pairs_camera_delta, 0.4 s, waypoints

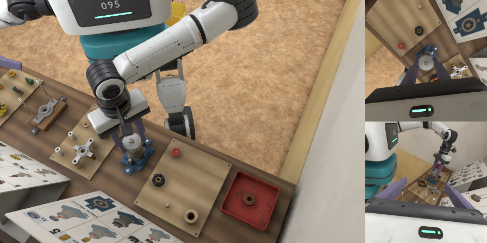R -444 -95 751, 95 22 23, -4 79 -62, 128. L -135 54 795, 5 52 85, -84 49 -25, 49. Camera 788, -6 -52 -85

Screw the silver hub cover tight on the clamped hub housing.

L: rotation rx=+2.4 ry=+25.3 rz=+41.7 grip=-10
